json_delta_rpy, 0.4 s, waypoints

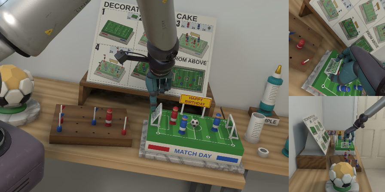R 572 -163 145, 6 -13 -99, 93 36 1, 25, tips 15 19 125, 15 75 126, 6 43 74, -10 41 64, -22 39 58. Camera -269 -376 540, 88 25 -40, 33 -93 15

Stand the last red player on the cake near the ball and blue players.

{"arm": {"position": {"x": -8.9, "y": 130.1, "z": -39.6}, "rotation": {"roll": -0.1, "pitch": 0.6, "yaw": 7.2}, "grip": 0.25, "thumb": {"thumb_x": 0.1, "thumb_y": 0.1, "thumb_z": 0.0}, "index": {"index_x": 0.0, "index_y": -0.1, "index_z": 0.0}, "middle": {"middle_x": 0.3, "middle_y": 0.0, "middle_z": 0.1}, "ring": {"ring_x": 0.0, "ring_y": -0.4, "ring_z": 0.8}, "little": {"little_x": 1.0, "little_y": 0.0, "little_z": 2.0}}}
